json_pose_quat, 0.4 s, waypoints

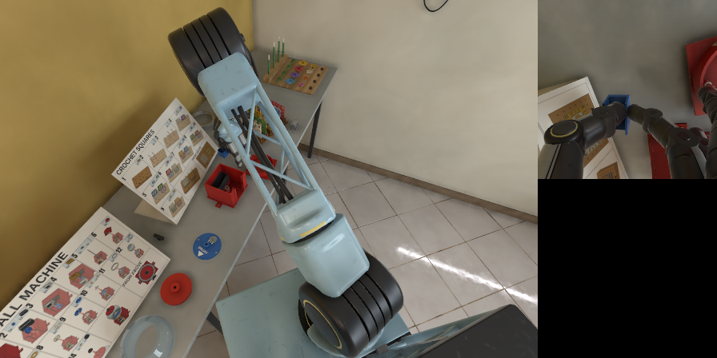R 824 39 79, 11 7 -99, -84 -52 -13, 0, tips 0 -13 175, 30 95 176, 0 9 177, -30 96 175. Base. Camera 9 175 919, 56 -23 -80, -38 -93 0
{"arm": {"position": [0.824, 0.039, 0.079], "rotation": [0.057, -0.872, 0.486, -0.029], "gripper": 0.000, "thumb": [0.000, -0.013, 0.175], "index": [0.030, 0.095, 0.176], "middle": [0.000, 0.009, 0.177], "ring": [-0.030, 0.096, 0.175]}, "base": [0.000, 0.000, 0.000]}

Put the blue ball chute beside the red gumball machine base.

{"arm": {"position": [0.799, 0.043, 0.058], "rotation": [0.054, -0.872, 0.486, -0.025], "thumb": [0.000, -0.009, 0.174], "index": [0.030, 0.097, 0.175], "middle": [0.000, 0.004, 0.175], "ring": [-0.030, 0.097, 0.175]}}
